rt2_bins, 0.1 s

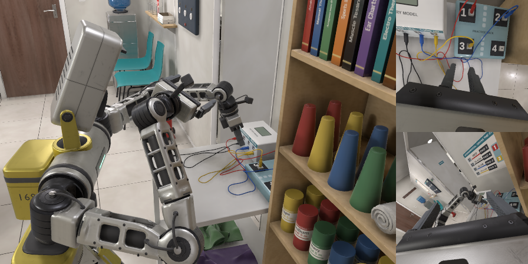R 370 42 1301, 49 87 -7, 77 -47 -42, 110. L 553 326 998, 36 -2 -93, 10 -99 6, 30. Base. Camera 347 -863 1635, 3 89 -45, 100 -4 1

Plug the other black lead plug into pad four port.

0 128 128 128 128 128 128 0 114 137 124 127 142 131 186 128 128 128
